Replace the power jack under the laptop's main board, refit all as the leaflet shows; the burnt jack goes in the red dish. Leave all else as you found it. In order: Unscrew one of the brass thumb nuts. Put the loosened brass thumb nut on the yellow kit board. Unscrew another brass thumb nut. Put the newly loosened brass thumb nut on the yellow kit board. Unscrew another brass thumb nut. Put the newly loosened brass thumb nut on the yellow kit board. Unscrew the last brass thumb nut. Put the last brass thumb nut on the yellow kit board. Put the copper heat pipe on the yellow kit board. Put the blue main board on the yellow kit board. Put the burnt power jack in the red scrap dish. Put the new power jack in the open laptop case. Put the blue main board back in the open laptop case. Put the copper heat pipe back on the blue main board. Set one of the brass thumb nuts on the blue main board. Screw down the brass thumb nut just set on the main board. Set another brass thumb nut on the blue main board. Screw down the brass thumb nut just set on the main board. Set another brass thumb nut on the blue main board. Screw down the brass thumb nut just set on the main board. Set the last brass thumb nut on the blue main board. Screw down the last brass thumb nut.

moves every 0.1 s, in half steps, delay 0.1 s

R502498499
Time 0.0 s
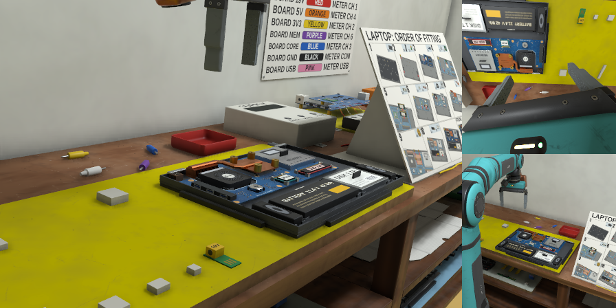C516 R504523430500600500460500408110

E505510
E515534
E527560
E534575
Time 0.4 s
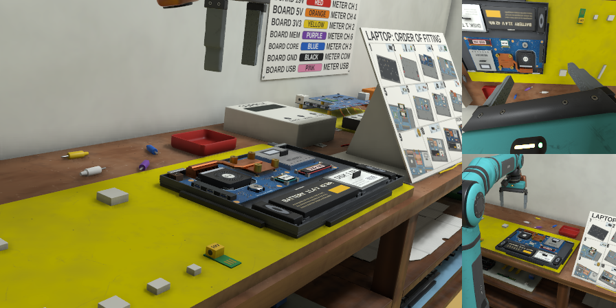C516 R504523430500600500460500408110

E530565
hold
hold
hold
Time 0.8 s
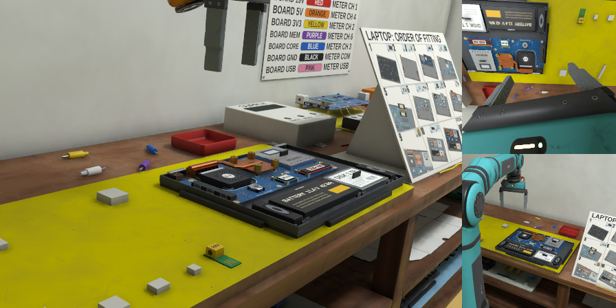C516 R504523430500600500460500408110

hold
hold
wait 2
R503506507500548500460
R505516517500596500460
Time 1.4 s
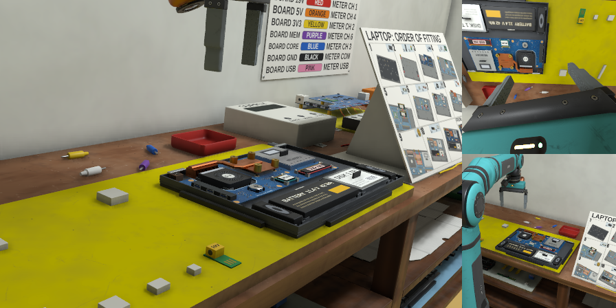C516 R504523431500600500447500415084

R507530530500632500461
R509542541500640500500
R511554552500642500500
R514562559502642501500
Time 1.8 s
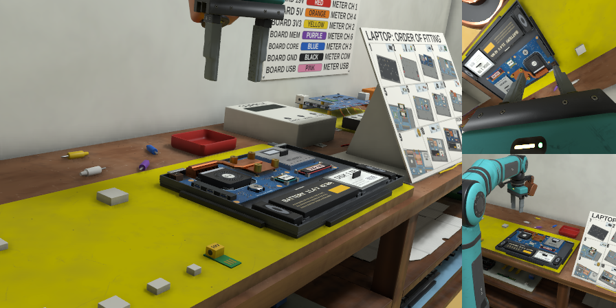C516 R505532438500600499401500485056

R516566564502640501500
R515566565502640500500
R514566567500640500500
R513566564499642498500
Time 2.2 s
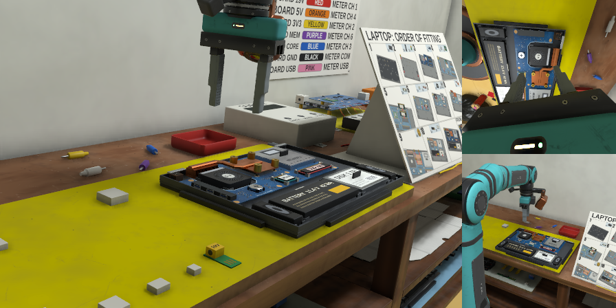C516 R507542449500600500418500557056

R512560560500642500500
R512554552501642499500
R511540541501640498500
R507530530501632498500
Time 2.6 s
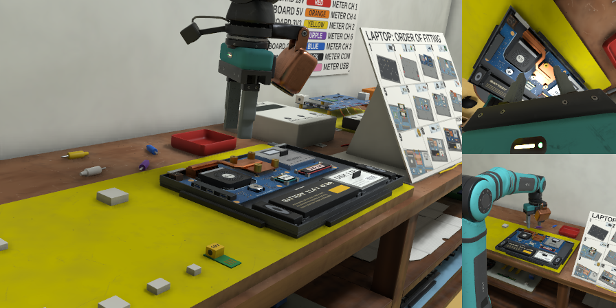C516 R509553459500600500491500600056

R505514516500592500500
R503506506
R502500499500514500500
hold
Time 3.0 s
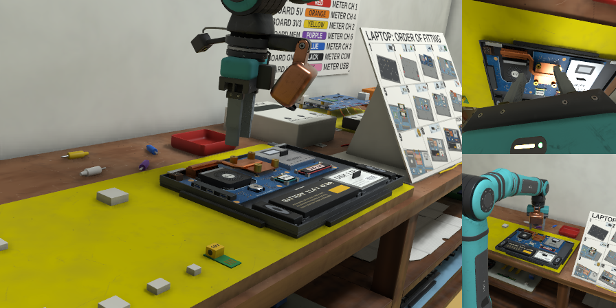C516 R509555461500600500532500595056

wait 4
R502496499
R503494497
hold
hold
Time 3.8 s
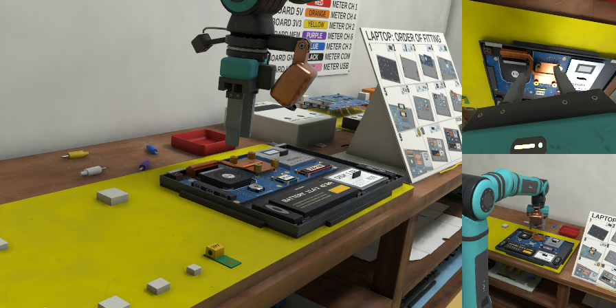C516 R510555460500600500531500595056

hold
hold
R496504501500500500463
R494512502
R494520502
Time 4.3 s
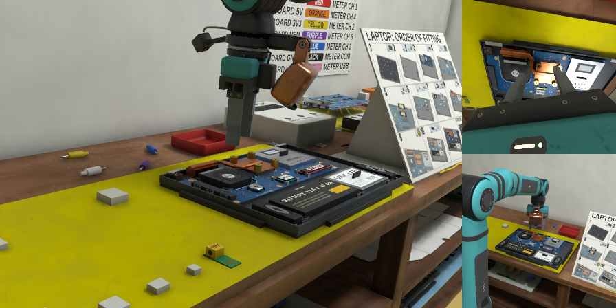C516 R509555461500600500531500595044

R498526501501498502500
R500528500
R502526499
R501520497
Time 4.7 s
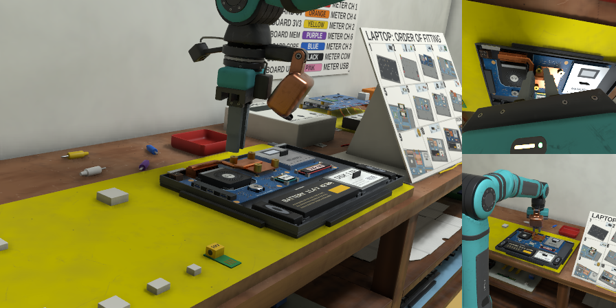C516 R509560461500600500531500595019

R501514497
hold
R502502499
hold
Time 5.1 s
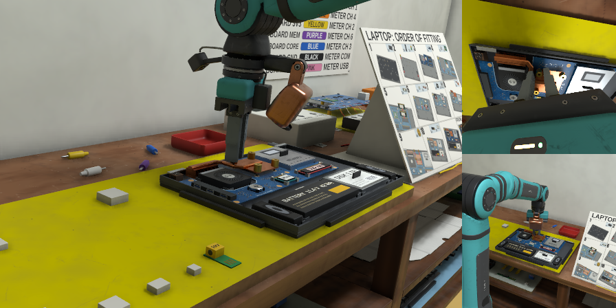C516 R509563461500600500531500595019

R502498499502500499481
hold
hold
hold
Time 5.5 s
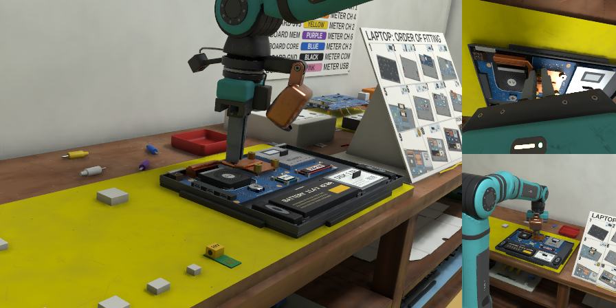C516 R509563461500600500531500595010

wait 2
R499498498500464500500
R499498498500424500500
R499496498500388500500
R500496498500374500500
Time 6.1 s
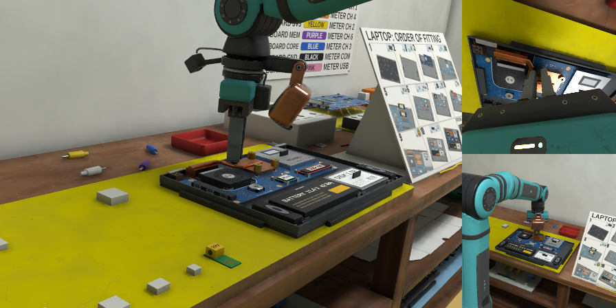C516 R509563461500600500504500600010

R500496498500366500500
R500496498500364500500
R501498498500364500500
R501498498500364500500
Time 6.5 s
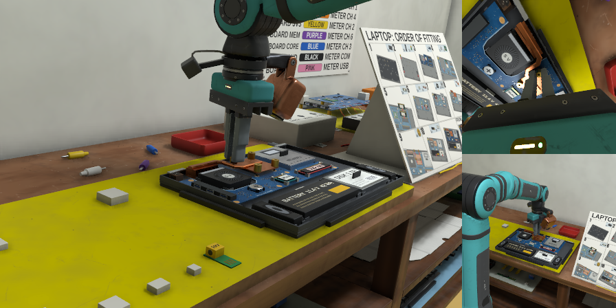C516 R509563461500600500430500572010

R500498497500364500500
R501498497500364500500
R501498498500364500500
R502498498500364500500
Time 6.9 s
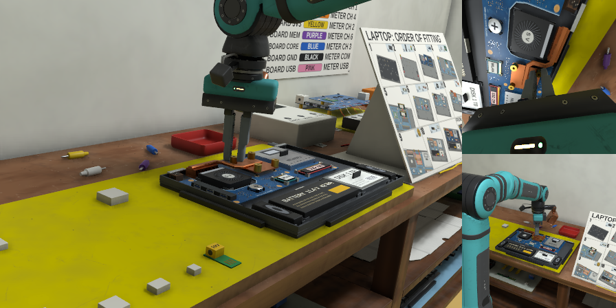C516 R509563461500600500400500496010

R503498496500364500500
R501498496500364500500
R502498497498364499500
R503498497499364499500
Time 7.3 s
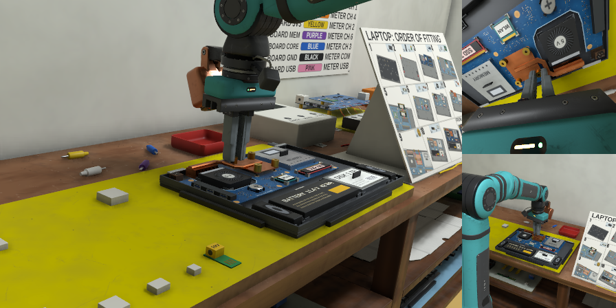C516 R508563461500600501436500423010

R503498498499364498500
R503498497500364500500
R502498498500366500500
R502498498500366500500
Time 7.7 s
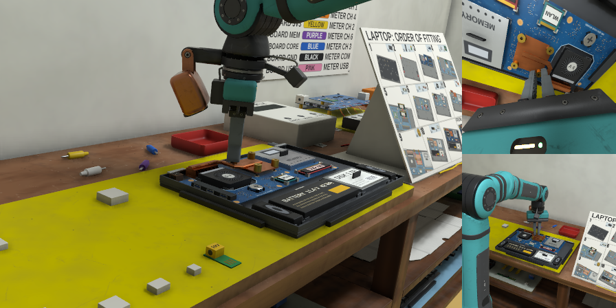C516 R508563461500600501515501401010

R502498499500364498500
R503498499501364498500
R503498500498364499500
R502498499499364498500
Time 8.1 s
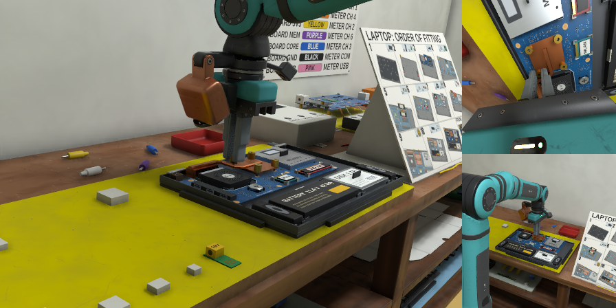C516 R508563461500600500588501453010

R502498499499364498500
R502498499502366499500
R502498500502374500500
R502498500500388500510
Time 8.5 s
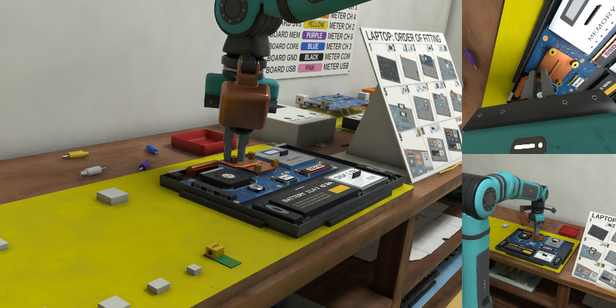C516 R509563461500600500597500524010

R502498501500426500507
R501498498500464500500
hold
R501496498501506498500
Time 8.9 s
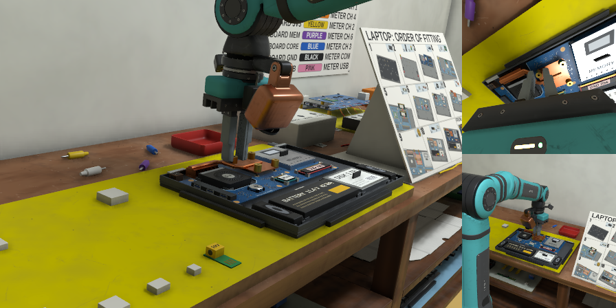C516 R509563461500600500579500562017

R501496498500546500500
R501498498500590500500
R501498498500622500500
R503498499500634500500
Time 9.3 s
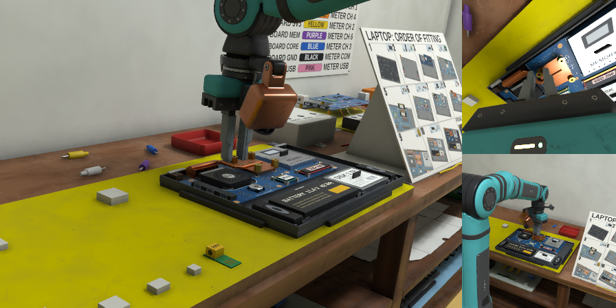C516 R509563461500600500597500523017

R500498500500636500500
R502498500500636500500
R502498500500636500500
R502498499500636500500
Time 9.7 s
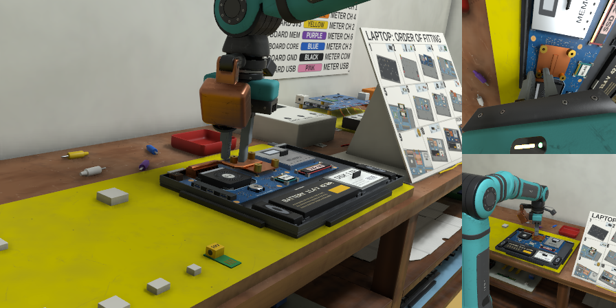C516 R509563461500600500588500452017

R500498497501636502500
R501498499501636501500
R501496498502636501500
R503496499500634500500
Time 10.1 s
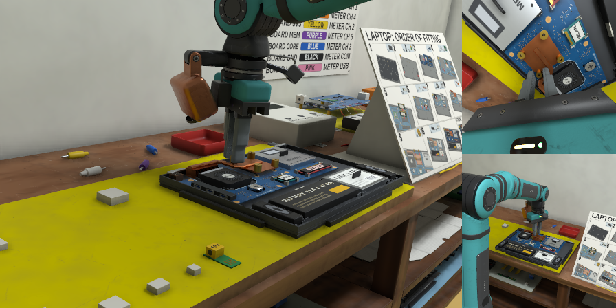C516 R509563461500600500512500401017

R500498498500634500500
R502498498500636500500
R501498498500636500500
R502498499500636500500
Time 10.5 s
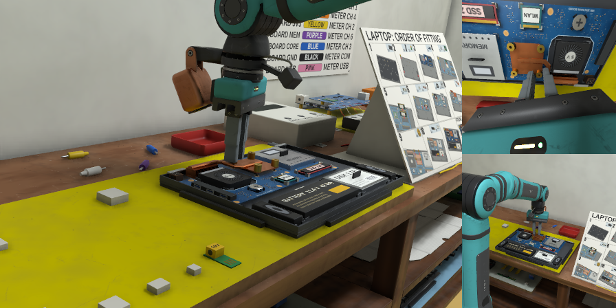C516 R509563461500600500435500424017

R502498499500636500500
R500498500500636500500
R501498498500636500500
R500498498500634500500
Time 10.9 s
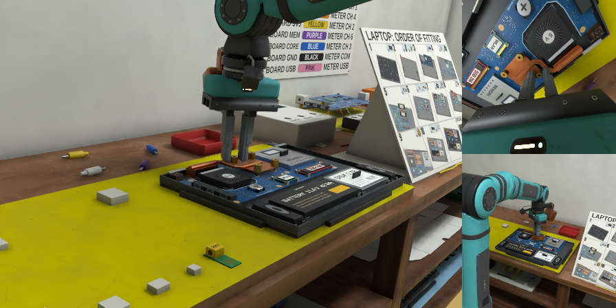C516 R509563461500600500401500487017

R502498498500634500500
R502496500500626500500
R502496499502588499500
R502498499502544499500
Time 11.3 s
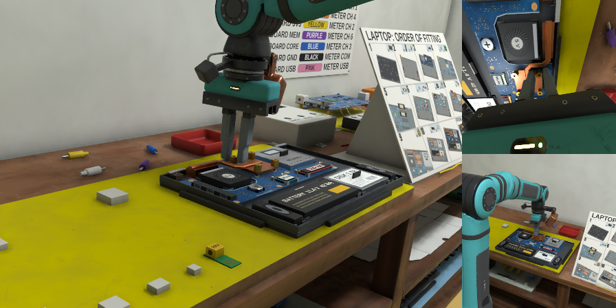C516 R509563461499600500425499567017

hold
R501498499499502499482
hold
hold
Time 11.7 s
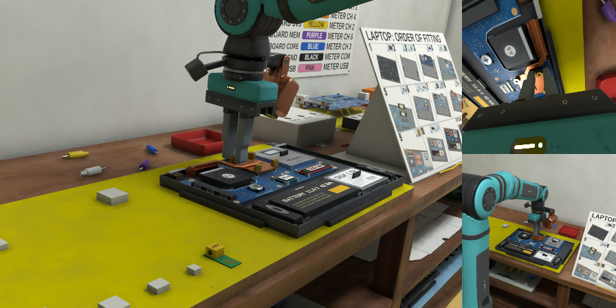C516 R509563461500600500429500571011

hold
R501498499500492500500
R501498499500454500500
R501498499500410500500
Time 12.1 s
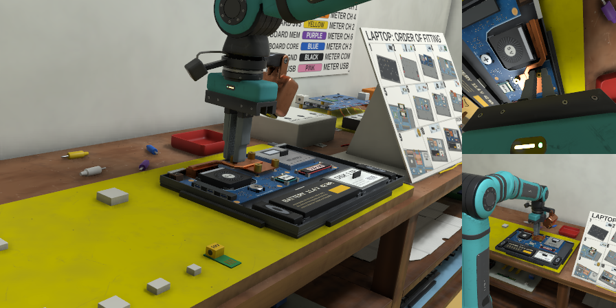C516 R509563461500600500419500559011

R502498499500378500500
R501498497500368500500
R501498497500366500500
R502498498500364500500
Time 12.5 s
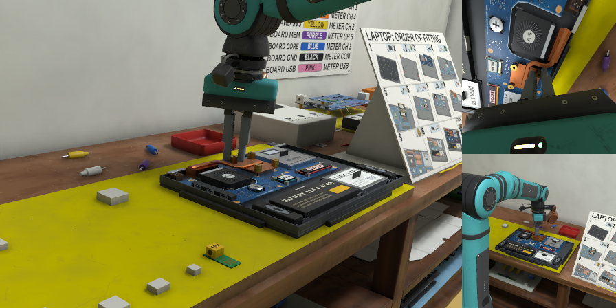C516 R509563461500600500400500493011

R502498498500364500500
R501498498500364500500
R501498498500364500500
R501498498500364500500
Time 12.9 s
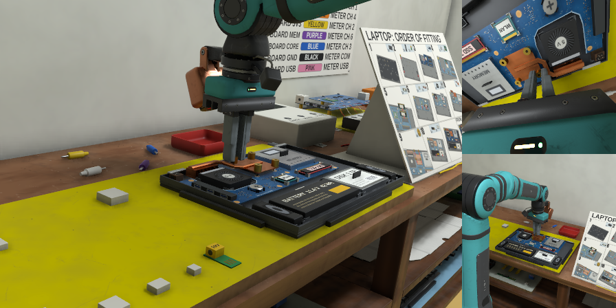C516 R508563461500600500438500421011

R502498499500364500500
R502498499500366500500
R502498500500366500500
R502498498500364500500
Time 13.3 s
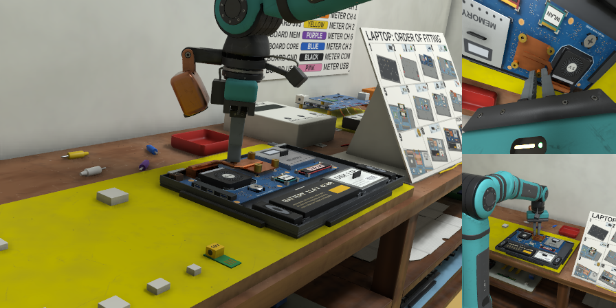C516 R508563461500600500517500401011

R502498498500364500500
R503498499500364500500
R503498499500364500500
R501498499500364500500
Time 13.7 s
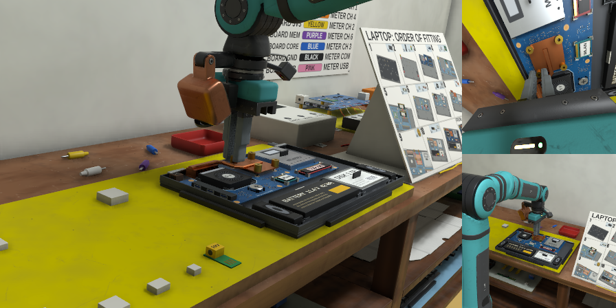C516 R509563461499600500584501447011

R502498499502364499500
R502498499502364499500
R502498500500366500500
R502498500500374498500
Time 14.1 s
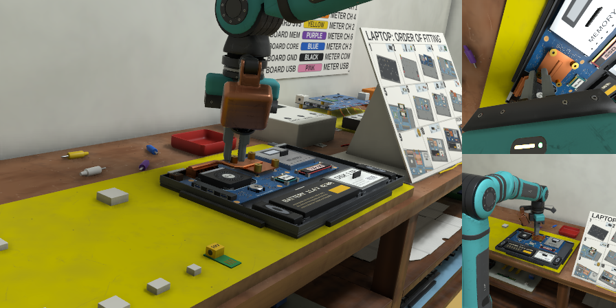C516 R509563461499600500593501536011

R500498500501412498500
hold
hold
R500498500502498501500
